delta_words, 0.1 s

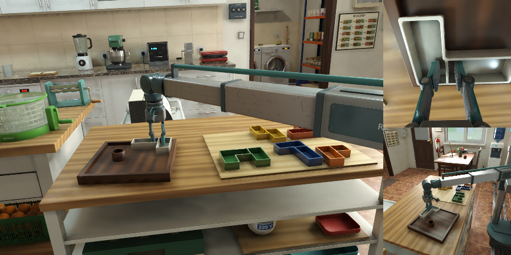R -151 411 1047, 0 100 0, -100 0 3, 24. Base. Camera 453, -2 33 94, 100 5 0

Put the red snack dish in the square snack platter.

R up 5
